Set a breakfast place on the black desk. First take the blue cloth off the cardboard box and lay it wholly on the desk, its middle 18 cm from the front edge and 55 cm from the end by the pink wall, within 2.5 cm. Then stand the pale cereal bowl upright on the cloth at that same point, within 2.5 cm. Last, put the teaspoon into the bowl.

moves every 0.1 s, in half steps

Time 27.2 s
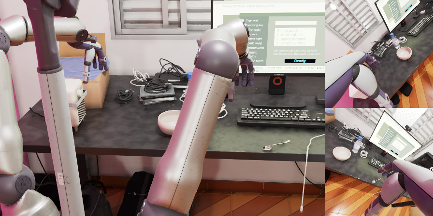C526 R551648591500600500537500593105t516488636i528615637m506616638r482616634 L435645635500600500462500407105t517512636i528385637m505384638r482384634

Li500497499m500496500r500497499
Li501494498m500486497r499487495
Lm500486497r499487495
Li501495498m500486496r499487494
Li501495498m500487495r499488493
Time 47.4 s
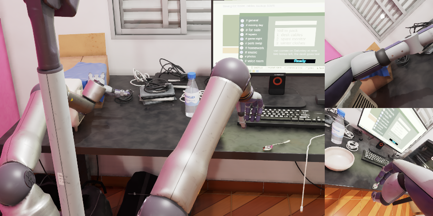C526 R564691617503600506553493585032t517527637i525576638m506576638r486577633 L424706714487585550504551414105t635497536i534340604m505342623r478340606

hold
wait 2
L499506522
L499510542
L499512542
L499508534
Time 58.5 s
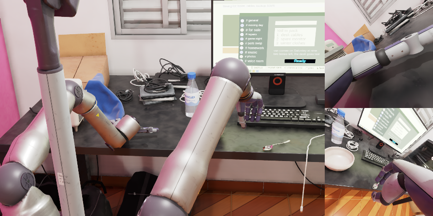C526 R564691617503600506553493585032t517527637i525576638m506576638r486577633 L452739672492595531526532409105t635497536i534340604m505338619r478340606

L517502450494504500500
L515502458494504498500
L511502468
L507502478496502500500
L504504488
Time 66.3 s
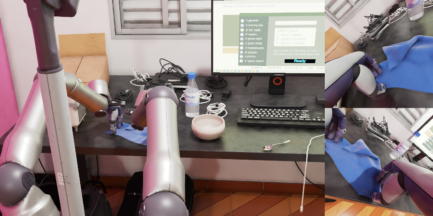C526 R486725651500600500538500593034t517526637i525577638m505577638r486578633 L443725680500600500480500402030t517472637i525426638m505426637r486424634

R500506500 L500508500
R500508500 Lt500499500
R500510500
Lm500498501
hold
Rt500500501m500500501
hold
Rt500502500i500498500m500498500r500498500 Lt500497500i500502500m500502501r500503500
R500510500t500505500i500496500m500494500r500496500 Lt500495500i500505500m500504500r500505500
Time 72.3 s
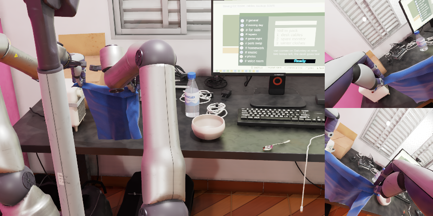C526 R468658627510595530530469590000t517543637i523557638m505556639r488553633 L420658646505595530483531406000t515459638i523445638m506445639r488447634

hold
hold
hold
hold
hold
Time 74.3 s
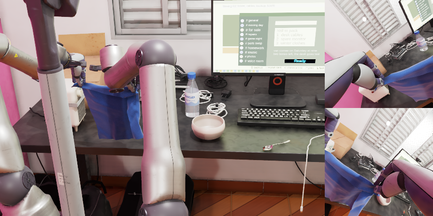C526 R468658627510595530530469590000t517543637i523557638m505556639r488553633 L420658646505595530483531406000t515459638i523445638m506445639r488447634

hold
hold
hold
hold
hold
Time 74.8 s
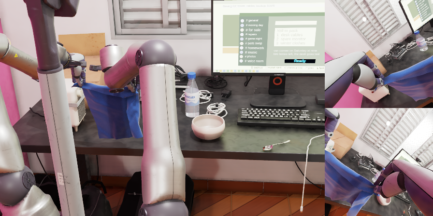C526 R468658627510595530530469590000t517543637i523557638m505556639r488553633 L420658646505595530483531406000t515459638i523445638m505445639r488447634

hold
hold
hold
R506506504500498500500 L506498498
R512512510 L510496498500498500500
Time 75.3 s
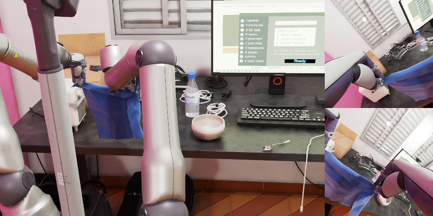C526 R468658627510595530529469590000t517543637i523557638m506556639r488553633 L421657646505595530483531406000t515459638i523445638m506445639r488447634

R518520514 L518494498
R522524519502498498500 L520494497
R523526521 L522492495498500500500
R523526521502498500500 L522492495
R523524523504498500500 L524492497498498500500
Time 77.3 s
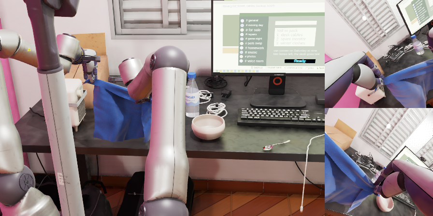C526 R479671637509594533526466590000t517543637i523557638m505556639r488553633 L432654644505596529484529406000t515459638i523445638m506445639r488447634

hold
hold
hold
hold
hold
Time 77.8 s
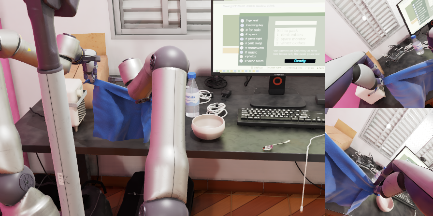C526 R479671637509594533526466590000t517543637i523557638m506556639r488553633 L432654644505596529484529406000t515459638i523445638m506445639r488447634

hold
hold
hold
hold
hold
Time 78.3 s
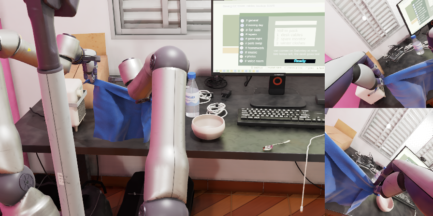C526 R479671637509594533526466590000t517543637i523557638m505556639r488553633 L432654644505596529484529406000t515459638i523445638m506445639r488447634

hold
R500518500502500498500 L500518500
R500538500 L500538500500498500500
R500560500504500498500 L500560500
R500572498506500498500 L500576500500498500500
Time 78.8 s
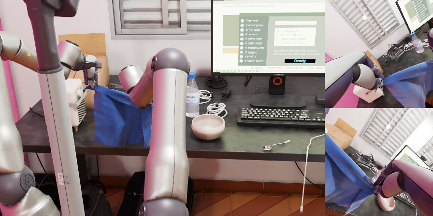C526 R479678637511593535526464590000t517543637i523557638m506556639r488553633 L431661644504596529485529406000t515459638i523445638m506445639r488447634

R500576504 L500582506
R502568508506500500500 L502576512
R504556518508498498500 L503564526500498500500
R505544528506498498500 L505554540502498500500
R505534538506500498500 L507548550
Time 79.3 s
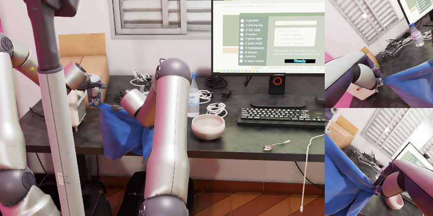C526 R480695641512591540525459588000t517543637i523557638m505556639r488553633 L432680650504595530487530405000t515459638i523445638m506445639r488447634

R505528542508500498500 L509544554502498498500
R507528542508500498500 L509542558
R507526542508500498500 L509540558504500500500
R507526544508498498500 L508540560504500500500
R507526544508498498500 L508542560504498500500
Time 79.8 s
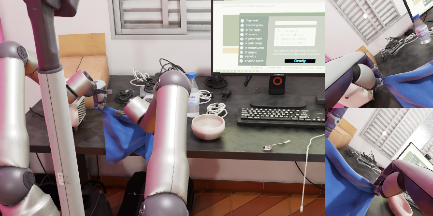C526 R481702653513588546524452585000t517543637i523557638m505556639r488553633 L434692666504595531488531406000t515459638i523445638m505445639r488447634

R507526542508500498500 L509540558
R505524542508500498500 L509540558504498498500
R507524544508500498500 L509540558
R507526544508500498500 L509542558504498500500
R507526542508498498500 L509540558
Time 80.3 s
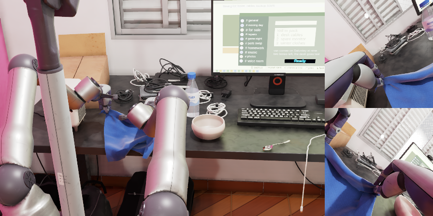C526 R483709666514585551523447581000t517543637i523557638m505556639r488553633 L437703682504594533489533406000t515459638i523445638m505445639r488447634

R507526542508498498500 L509540558
R507526544508500498500 L509542558504498498500
R507526544508500498500 L509540558
R507526544508500498500 L508542560
R507524542508500498500 L507540558504498500500
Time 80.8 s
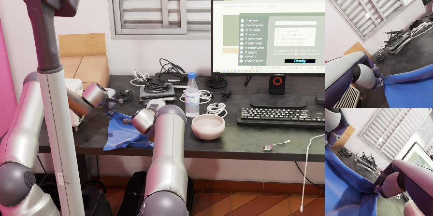C526 R485716678516581557521441578000t517543637i523557638m506556639r488553633 L439715698504594535490535407000t515459638i523445638m506445639r488447634

R505522536508500498500 L507536550
R505518528506500498500 L507526540
R503512522504498498500 L505518530504500500500
R502508516 L503514520
R502504508504500500500 L502508512
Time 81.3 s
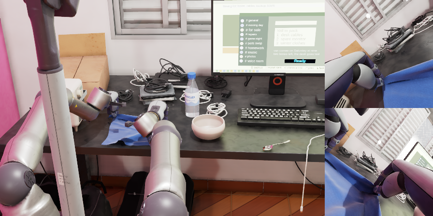C526 R486720686516578560520438576000t517543637i523557638m506556639r488553633 L440722708503593537491537408000t515459638i523445638m506445639r488447634

hold
hold
hold
hold
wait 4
Rt503525489i499487494m500493495r500504501
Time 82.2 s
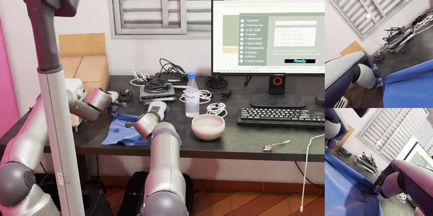C526 R486721686516577561520437575000t517543637i523557638m505556639r488553633 L440722709503593537491537408000t515459638i523445638m506445639r488447634

Rt501506496i500502498m500506498r499508500
Rt500490499i502517501m500515499r498520502
Rt500485500i501514500m500512499r499514500
Rt499484502i501512501m500513500r499508499
Rt500493501i500504500m500506500r500505499
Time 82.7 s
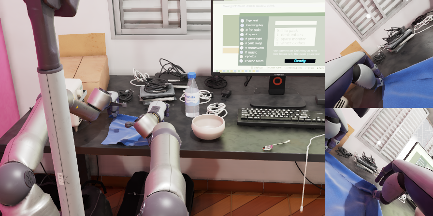C526 R486721686516577561520437575027t516530637i524574638m505573638r486571634 L440722709503593537491537408000t515459638i523445638m506445639r488447634

Rt500498500i500501500
hold
hold
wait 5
R504490498498500500500
R508474496496502500500
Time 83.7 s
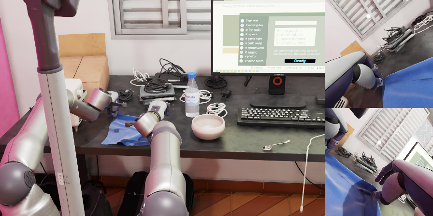C526 R487719686516578560520437575028t517529637i524574638m505574638r486575634 L440722709503593537491537408000t515459638i523445638m506445639r488447634

R516450492494502502500
R524436485492502504500
R535438473488504504500
R541452461484502504500
R549462449484502506500 L494500502500496500500
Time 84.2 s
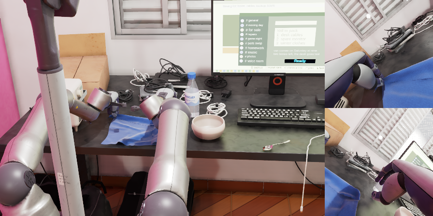C526 R495705678515584552523446581028t517529637i524574638m506574638r486575634 L440722709503593537491537408000t515459638i523445638m506445639r488447634

R555472443482502506500 L488500508500494500500
R556476439480502505500 L482502512500492500500
R554476439480504505500 L478502513500492500500
R549478447482504506500 L478500513500490500500
R541482455484502504500 L476502515500490500500
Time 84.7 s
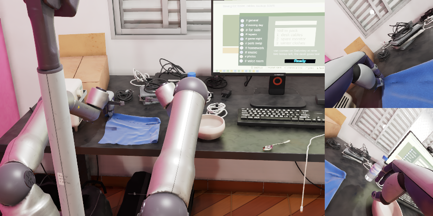C526 R509699662512592538528461587028t517529637i524574638m506574638r486575634 L435722712501593537499537407000t515459638i523445638m505445639r488447634

R533486465488500504500 L480502513500490502500
R523490475492500502500 L480502511500492502500
R514496484494502502500 L488500508500494500500
R504498494 L488500506502494500500
L496500504
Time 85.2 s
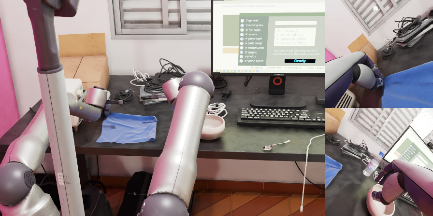C526 R514697657510594532529466589028t517529637i524574638m505574638r486575634 L430723714498593538504538407000t515459638i523445638m505445639r488447634

hold
hold
hold
R516500490496500500500
R535500481492502502500 Lt504472488i499514494m500506495r500496500
R551498471490504504500 Lt502491495i500498499m500494498r499489501
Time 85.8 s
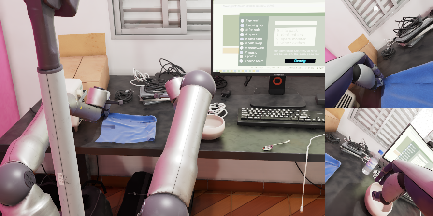C526 R517697655510595530530469590028t517529637i524574638m505574638r486575634 L430723715498593538504538408000t515459638i523445638m505445639r488446634

R559498465486504506500 Lt501508499i502484500m500480501r499485500
R563500462484504506500 Lt501514500i502482500m500484500r498482501
R561500462486504506500 L500498500t500516501i501485499m500488499r499490499
R563500462486504506500 L502486502502500500500t500507500i501494500m500497499r499495499
R563500462484504506500 L504470506506502500500i500499500
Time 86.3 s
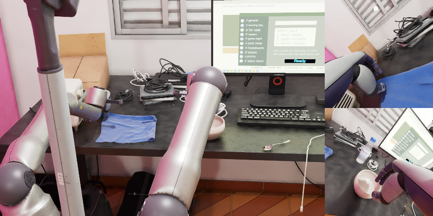C526 R534697645506598517535482592028t517529637i524574638m506574638r486575634 L431721715498592538504538408029t516471637i525426638m505426638r486427634

R563500464484506506500 L508458506510502500500
R563502462486506504500 L512454500510502500500i500501500
R561504462488502504500 L522464487506506500500
R561506462490502502500 L531476469502508500500
R561512462492502502500 L539494447496508500500
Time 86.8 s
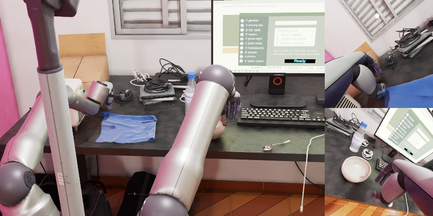C526 R551697634502600505538494592028t517529637i524574638m506574638r486575634 L435712712499590544500544410028t516471637i524426638m505426638r486426634

R561514462 L548504431492510500500
R563516462 L552510425490510502500
R561518462 L552510423488510502500
R561520462 L554510423488512500500
R561518462 L552512423488512500500
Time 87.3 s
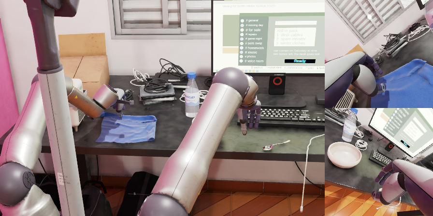C526 R567702624501600503539496592028t517529637i524574638m506574638r486575634 L449713692503593537492537408028t516471637i524426638m506426638r486426634

R561518462 L554512423488510502500
R559518462 L552512425488510502500
R551514467 L544510435488508502500
R543512473 L537508445490508502500
R533510479 L529506459492506500500
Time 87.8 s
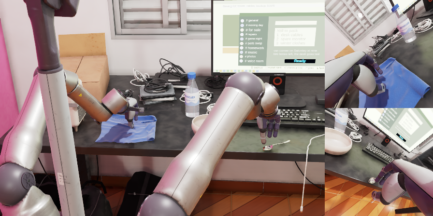C526 R582706614501600504539496592028t517529637i524574638m505574638r486575634 L462716673504596528483528406028t516471637i524426638m505426638r486426634

R524506485 L521504471494504500500
R514502492 L510502484
hold
L500502500
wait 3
Lt505498501i500495501m500499500
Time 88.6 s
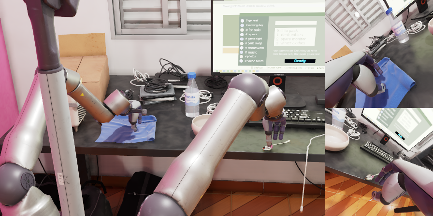C526 R586707612501600504539496592028t517529637i524574638m505574638r486575634 L465717669505597525481526405028t516471637i524426638m505426638r486426634

Lt531484497i502474501m500485504r499494502
Lt551463483i506442489m500454503r498475503
Lt548445465i507434476m500422485r494440492
Lt520438454i506448470m500428473r493427474
Lt494451461i503473479m500461479r495450476
